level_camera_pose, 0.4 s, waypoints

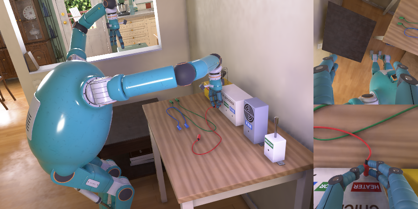R 228 616 1228, 2 100 0, -26 1 97, 6, tips 0 -11 144, 12 13 146, -12 13 146. L -274 309 1558, 0 100 0, 49 0 -87, 126, tips 0 75 145, 12 -74 147, -12 -74 147. Base. Camera 665, -6 42 90, 99 13 0
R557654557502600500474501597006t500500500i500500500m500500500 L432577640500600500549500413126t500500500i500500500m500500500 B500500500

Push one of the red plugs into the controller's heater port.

R559654557502600500474501597000t500527484i500476487m500477489
